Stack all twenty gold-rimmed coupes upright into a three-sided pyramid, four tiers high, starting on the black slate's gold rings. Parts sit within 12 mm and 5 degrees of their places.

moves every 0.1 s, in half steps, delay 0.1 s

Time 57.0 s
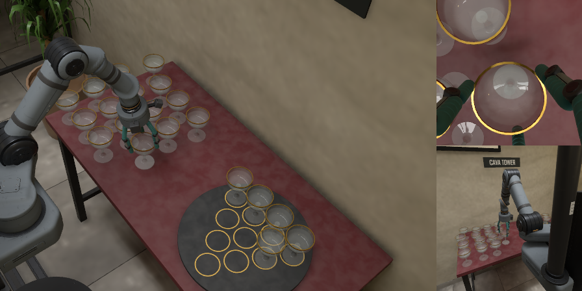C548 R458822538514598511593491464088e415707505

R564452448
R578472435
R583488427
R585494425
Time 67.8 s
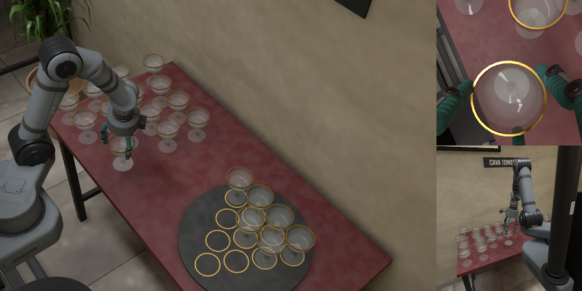C548 R446812521489596524560487579090e419696488

R579498427500536500500e535504463
R581498427500536500500e537508465
R579500427498534500500
R581500427498536498500
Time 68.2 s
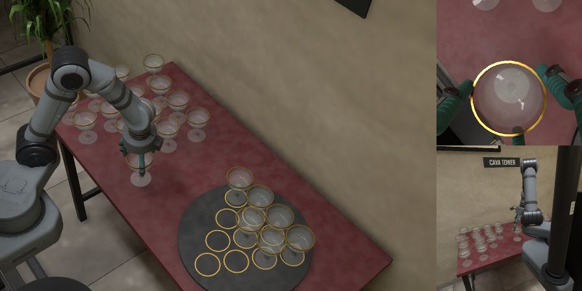C548 R463811505495596526579487560090e427697479

R581500427498536498500
R581500429500536498500
R581500429500536500500
R581498427500536500500
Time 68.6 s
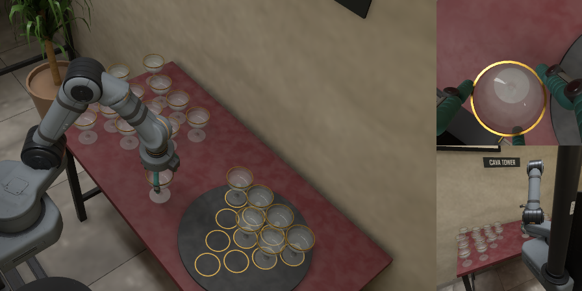C548 R478812491502596526591487540090e434698473

R581498427498536498500
R579500427498536498500
R579500429500536498500
R581498429500536498500
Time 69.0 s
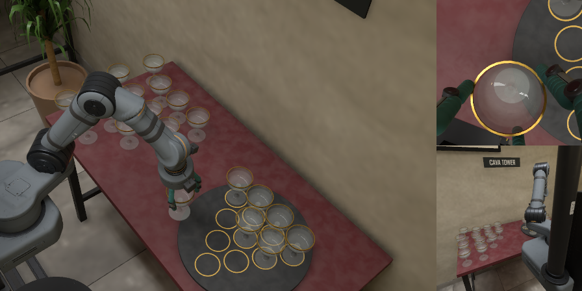C548 R495812475508597524598488514090e444701464

R581498427500536498500
R579498427500536498500
R579500427500536498500
R579500427500534498500
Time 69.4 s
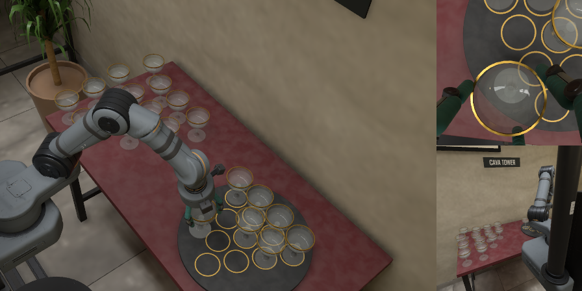C548 R515811457515597521598488484090e457707453

R581500427500532496500
R579502429498528496500
R572506435498518498500
R560512446500508498500
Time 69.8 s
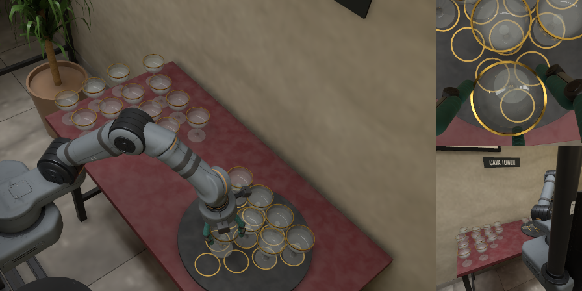C548 R531812441519597517593488465090e467714444

R541520464
R521522483
R508514496
hold
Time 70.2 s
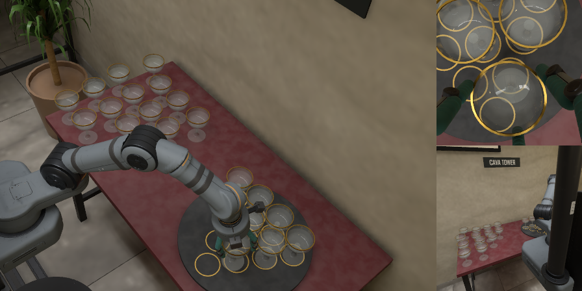C548 R537816436520597517592487464090e472719440

hold
R506510506
R514522511500500498500
R514526511
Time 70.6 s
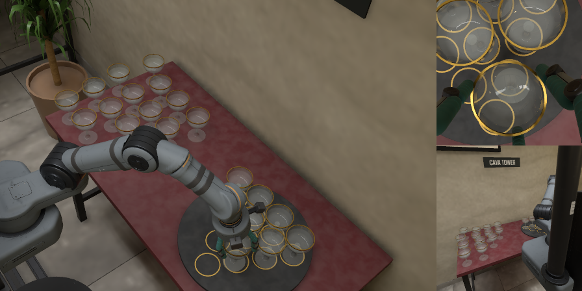C548 R538818437520597517592487464090e473719440

R508522508
R504514504
R502508500
R500504500
